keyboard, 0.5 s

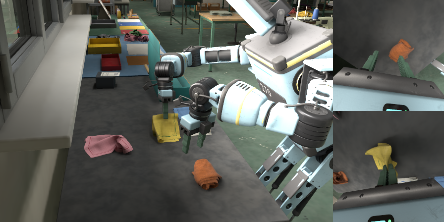R 6 624 1392, 3 97 -25, -17 25 95, 3. L 96 550 987, -11 99 13, 77 0 63, 55. Base. Camera 710, 1 40 92, 100 -2 0

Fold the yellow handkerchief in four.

R> a6 f28 w35 k9 l2 x3
